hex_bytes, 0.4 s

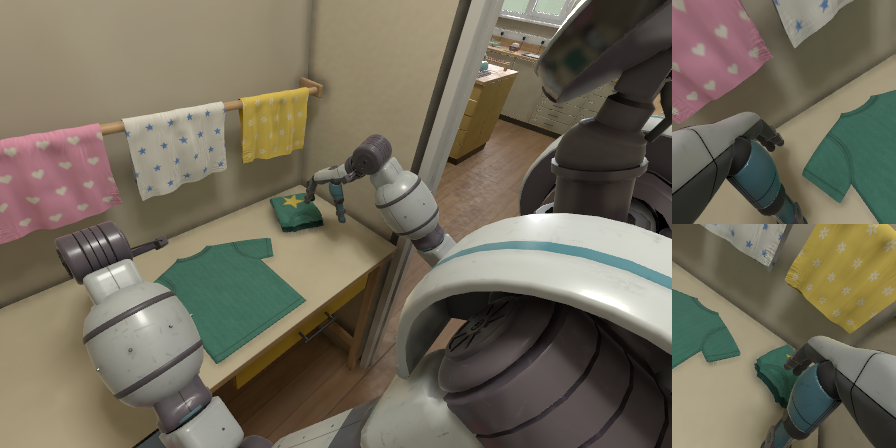R 36 597 845, 0 100 0, -77 0 64, 116, tips 21 -10 153, 30 126 155, 6 127 154. L -414 631 488, 0 100 0, 74 0 -67, 116, tips 22 10 153, 30 -126 155, 6 -126 154. Base. Camera 1526, 7 61 79, 99 -12 0

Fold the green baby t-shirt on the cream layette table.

9B973681D7FF7FD6924BD8048AE8047FE74D8048017457FF83280682F7FF7F69624BE8047528047FE8B48048018BA7FF800800800
